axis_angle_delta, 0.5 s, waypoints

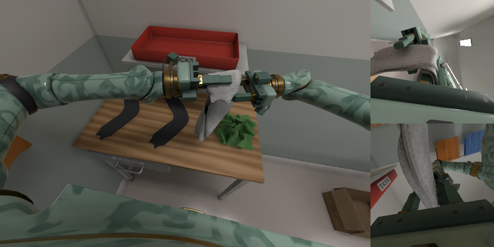R 450 -36 1155, -28 96 -2, -96 -28 2, 53. L 424 -27 1205, 25 -97 1, -43 -10 90, 5. Base. Head 11 54. Camera 116 14 1433, 57 12 -81, 20 -98 0

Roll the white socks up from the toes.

right position: -0.6 2.2 0.0; rotation: 0.69 0.69 -0.20 0.1
left position: 0.0 0.0 0.0; gripper: 0.6
base: 0.0 0.0 0.0
